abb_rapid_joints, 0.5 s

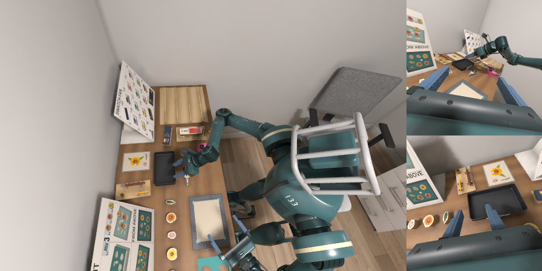R joints 63 47 -61 122 -145 87 63, 529 -181 122, 74 0 -67, 1 -100 0, 51. L joints 0 14 10 142 -98 73 -26, 361 103 186, 46 -89 -7, -88 -46 9, 110. Torso joints 297. Base. Camera 512 205 1004, -13 -54 -83, -99 13 7
T_ROB_R: MoveAbsJ [62.9,47.0,-60.6,122.5,-144.7,86.5,63.3], vmax, fine, tool0;
T_ROB_R: g_MoveTo 50.7;
T_ROB_L: MoveAbsJ [0.2,14.5,10.3,142.4,-98.3,72.6,-25.5], vmax, fine, tool0;
T_ROB_L: g_MoveTo 110.0;
Set_torso [297.0];
Set_base [0.0,0.0,0.0];

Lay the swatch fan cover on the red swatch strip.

T_ROB_R: MoveAbsJ [62.8,47.2,-60.5,122.5,-144.6,86.4,63.3], vmax, fine, tool0;
T_ROB_L: MoveAbsJ [0.2,14.5,10.2,142.5,-98.5,72.6,-25.4], vmax, fine, tool0;
Set_base [10.5,36.9,0.1];
